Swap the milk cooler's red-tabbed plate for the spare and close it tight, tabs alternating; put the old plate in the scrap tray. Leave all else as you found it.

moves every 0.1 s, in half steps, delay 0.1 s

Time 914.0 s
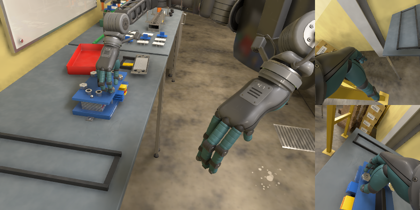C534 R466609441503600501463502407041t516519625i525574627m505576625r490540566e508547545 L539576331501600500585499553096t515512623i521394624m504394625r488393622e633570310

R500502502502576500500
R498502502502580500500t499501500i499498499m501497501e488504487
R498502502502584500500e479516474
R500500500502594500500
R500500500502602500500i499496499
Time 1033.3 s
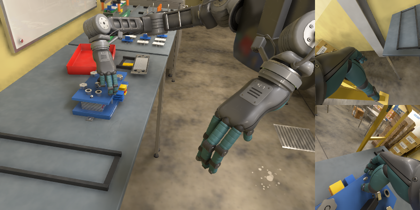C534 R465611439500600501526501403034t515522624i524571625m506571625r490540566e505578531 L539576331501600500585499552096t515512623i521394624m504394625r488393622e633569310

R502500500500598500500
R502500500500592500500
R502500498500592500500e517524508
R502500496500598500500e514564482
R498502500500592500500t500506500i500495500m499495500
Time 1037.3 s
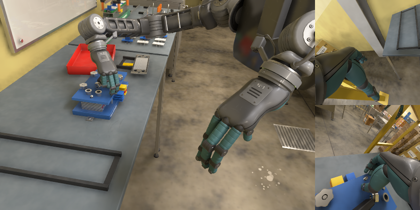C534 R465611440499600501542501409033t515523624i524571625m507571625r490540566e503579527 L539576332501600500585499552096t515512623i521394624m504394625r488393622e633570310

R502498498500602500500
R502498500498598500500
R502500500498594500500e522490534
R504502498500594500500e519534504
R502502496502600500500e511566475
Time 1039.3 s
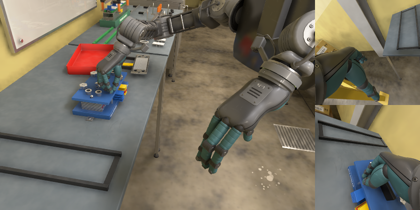C534 R465611439500600500419500441000t515537625i524551626m506554626r490540566e512584538 L539576331501600500585499552096t515512623i521394624m504394625r488393622e633569310

R500500500498412498500t501508497i499496498m499493497r500500498
R498498500498404498500t501513495i498494497m499491496r500500497
R498498500498404500500t501515494i498493497m499491496
R498496498498400502500t500517493i498493497m500491495r500500497
R498494498498398500500t500517493r500500497
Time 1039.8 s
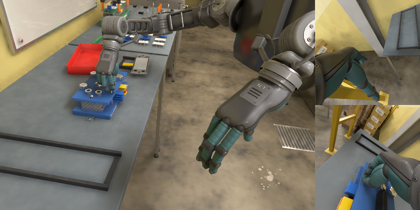C534 R465611440500600501485501401000t517540624i523547624m506550625r490540563e511580540 L539576331501600500585499553096t515512623i521394624m504394625r488393622e633569310

R498492496498394500500
R500492496498390500500i498493497r500500497e456500417
R502490496498390500500e453488409
R502490498500394500500r500501497e457480410
R502492498500428500500e473482441
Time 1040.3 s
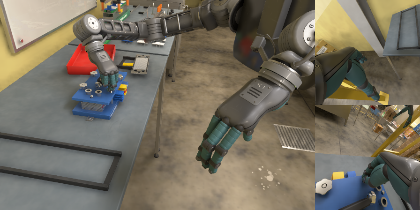C534 R464611440500600500573500432000t519541623i524548625m506546622r490540559e502582521 L539576331501600500585500553096t515512623i521394624m504394625r488393622e633569310

hold
Ri497493497m499499500r500501498
Rt500515494
Rr500501499
R503500494502498500500t500508496i499498498m501506502r500500502
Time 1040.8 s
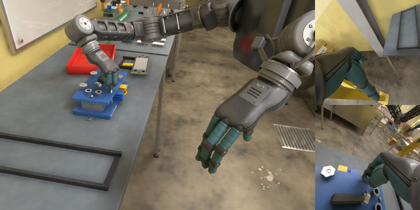C534 R464610440500600499586500449000t517542623i523549625m505543620r490542556e498580514 L539576332501600500585499552096t515512623i521394624m504394625r488393622e633569310

Rt499492500i501511501m501519505r500499505
R503504494t498481502i501520501m501528505r500497507
R503508496500504502500t498490502i501510501m501513504r500498507
R504508500502540502500t499486501i499514500m500514501r500500505
R500504504502582500500i499507499m500506500
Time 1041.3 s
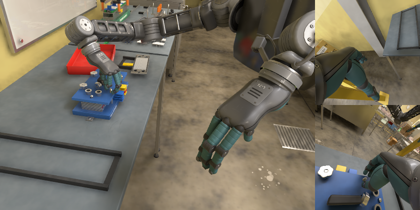C534 R465611439500600500584500446020t515529624i524564626m506565626r490540564e498580514 L539576331501600500585499553096t515512623i521394624m504394625r488393622e633569310

R501502506502604500500
R502500502500610500500i500502500
R502500498500608500500
R500500500500602500500
R500500500500598500500
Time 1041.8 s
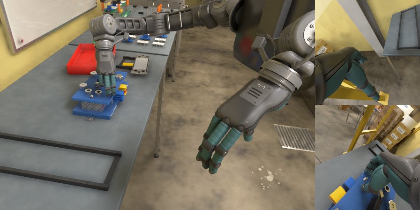C534 R465611439500600501507501400034t515522624i524571625m506571626r490541566e507579535 L539576331501600500585499552096t515512623i521394624m504394625r488393622e633569310

R502500500500596500500e524500531
R504500498500598500500e522544501
R503500496500604500500e515564476
R496502500500588500500t500505500i500495500m499494500
R491502507500550500500
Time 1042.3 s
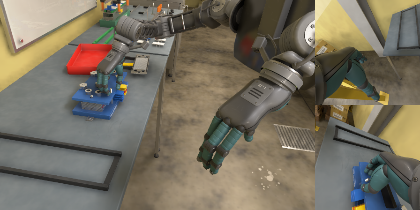C534 R466610438500600500426500432033t515522624i524571626m508569625r490541566e513583539 L539576331501600500585499553096t515512623i521394624m504394625r488393622e633569310

R491506509502516500500i500494500m499496501
R498504502t500504500i500494500m500496500
Rt500503500i500494500m500495500
Rt500504500i500494500m500495500
Rt500504500i500494500m500495500
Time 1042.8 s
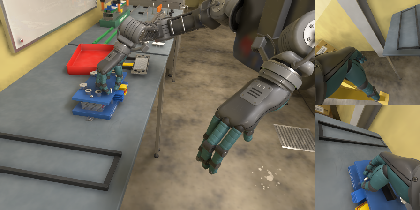C534 R465611439500600500418500443018t515529624i524562626m506561625r490541566e513586538 L539576331501600500585499553096t515512623i521394624m504394625r488393622e633569310

Rt500504500i500494500m500495500
Rt500504500i500494500m500495500
Rt500504500i500494500m500495500
Rt500504500i500495499m500495499
R500500500500478500500t500504500m500499499
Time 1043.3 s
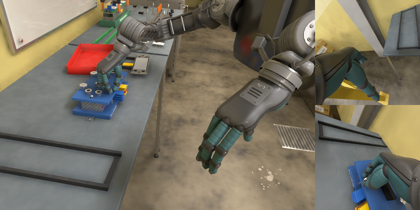C534 R465611439500600500418500443004t515535624i524553626m506554626r490541566e513586537 L539576331501600500585499553096t515512623i521394624m504394625r488393622e633569310

R500500500500438500500t500504500
R500500502500408500500t499505500m500501500
R498498502498400500500t500505499i499498500m500496499
R498496500498400500500t500511496i498495498m499492497r500500497
R498496498498400500500t502518492i497491496m499490495
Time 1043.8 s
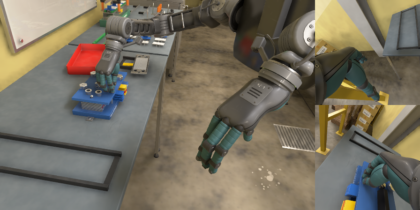C534 R465611440500600501471501404000t516539625i524551625m506553625r490541566e513582540 L539576331501600500585499552096t515512623i521394624m504394625r488393622e633569310

R498496498498396500500r500500497
R498494498498392500500t501518493i498492497m500492496r500500497
R499492494500390500500e454496415
R499492494500390500500r500500497e453484409
R502490496500400500500m499495498r500501497e458476416
